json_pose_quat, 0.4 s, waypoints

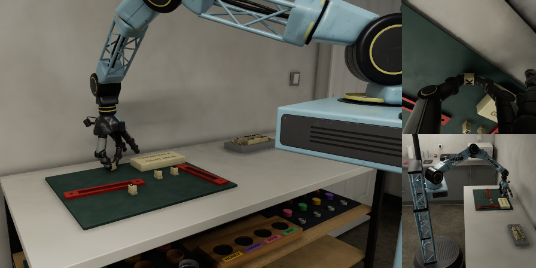R 872 129 44, 2 -5 -100, 32 -95 5, 18, tips 0 -22 176, 30 119 161, 0 20 178, -30 119 162. Base. Camera -106 765 395, 64 -74 -21, -75 -66 2
{"arm": {"position": [0.872, 0.129, 0.044], "rotation": [0.026, 0.986, 0.164, 0.003], "gripper": 0.018, "thumb": [0.000, -0.022, 0.176], "index": [0.030, 0.119, 0.161], "middle": [0.000, 0.020, 0.178], "ring": [-0.030, 0.119, 0.162]}, "base": [0.000, 0.000, 0.000]}

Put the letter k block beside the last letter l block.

{"arm": {"position": [0.870, 0.123, 0.084], "gripper": 0.003, "thumb": [0.000, -0.016, 0.174], "index": [0.030, 0.108, 0.169], "middle": [0.000, 0.012, 0.175], "ring": [-0.030, 0.109, 0.169]}, "base": [0.000, 0.000, -0.001]}
